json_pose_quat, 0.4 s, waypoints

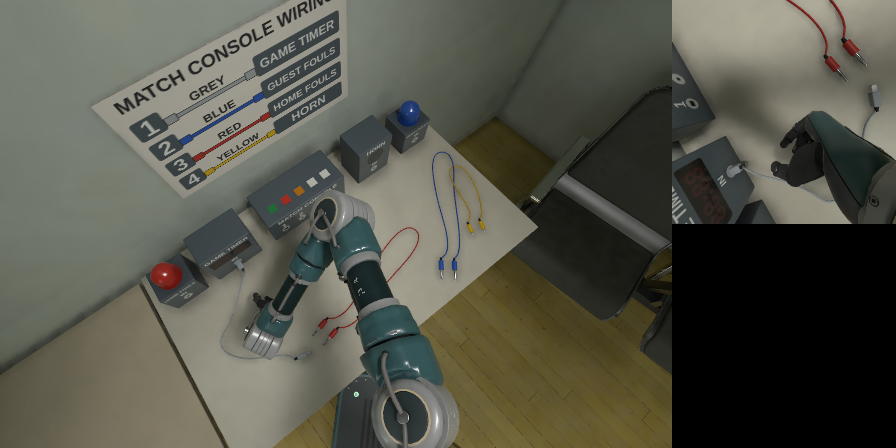R 424 -354 83, 71 -49 -50, -58 -2 -81, 13, tips 15 27 125, 15 67 125, 6 44 74, -10 40 66, -21 39 60. Base. Camera 155 -218 1042, 9 -37 -92, -99 -14 -4
{"arm": {"position": [0.424, -0.354, 0.083], "rotation": [0.151, -0.530, 0.684, -0.477], "gripper": 0.013, "thumb": [0.015, 0.027, 0.125], "index": [0.015, 0.067, 0.125], "middle": [0.006, 0.044, 0.074], "ring": [-0.010, 0.040, 0.066], "little": [-0.021, 0.039, 0.060]}, "base": [0.000, 0.000, 0.000]}

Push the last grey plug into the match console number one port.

{"arm": {"position": [0.398, -0.301, 0.085], "rotation": [-0.048, -0.461, 0.793, -0.395], "thumb": [0.016, 0.027, 0.125], "index": [0.015, 0.067, 0.126]}}
